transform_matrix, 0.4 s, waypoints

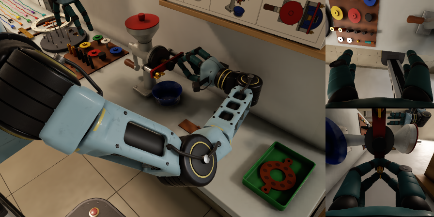R 540 -126 150, 11 99 0, 0 0 100, 0, tips 19 -5 130, 19 6 130, -19 8 130, -19 -7 130. L 417 252 223, 0 0 -100, 0 -100 0, 112, tips 19 66 131, 19 -66 131, -19 -66 131, -19 66 131. Base. Camera -2 -539 595, 52 51 -69, 64 -76 -8
right matrix: -0.994 -0.001 0.112 0.540 0.112 -0.001 0.994 -0.126 -0.001 1.000 0.001 0.150; gripper: 0.000; thumb: 0.019 -0.005 0.130; index: 0.019 0.006 0.130; middle: -0.019 0.008 0.130; ring: -0.019 -0.007 0.130
left matrix: 1.000 0.001 -0.002 0.417 0.001 -1.000 0.000 0.252 -0.002 0.000 -1.000 0.223; gripper: 0.112; thumb: 0.019 0.066 0.131; index: 0.019 -0.066 0.131; middle: -0.019 -0.066 0.131; ring: -0.019 0.066 0.131
base: 0.000 0.000 0.000

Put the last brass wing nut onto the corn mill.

right matrix: -0.994 0.002 0.106 0.540 0.106 0.001 0.994 -0.125 0.002 1.000 -0.001 0.149; gripper: 0.018; thumb: 0.018 -0.016 0.131; index: 0.019 0.018 0.132; middle: -0.019 0.018 0.131; ring: -0.019 -0.019 0.131
left matrix: 1.000 0.001 -0.001 0.417 0.001 -1.000 -0.001 0.253 -0.001 0.001 -1.000 0.223
